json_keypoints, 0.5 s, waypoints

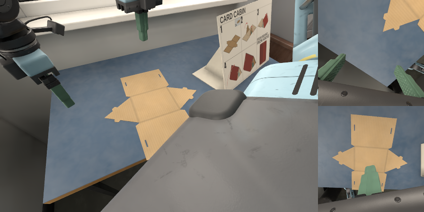R 509 -330 243, 0 0 -100, -15 -99 0, 0. L 565 -57 168, -1 1 -100, -100 -3 1, 104. Base. Camera 194 -56 428, 42 -46 -79, -74 -67 0
{"right": {"points": [509.5, -330.3, 363.2, 510.8, -320.3, 243.2, 507.8, -340.1, 243.1]}, "left": {"points": [566.3, -58.0, 288.2, 503.5, -59.2, 168.6, 627.4, -55.6, 167.7]}, "base": [0.0, 0.0, 0.000]}

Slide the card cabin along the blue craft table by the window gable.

{"right": {"points": [509.2, -330.3, 363.2, 510.6, -320.3, 243.3, 507.7, -340.1, 243.2]}, "left": {"points": [579.8, -56.1, 278.6, 518.2, -46.0, 158.8, 641.0, -63.2, 158.4]}}
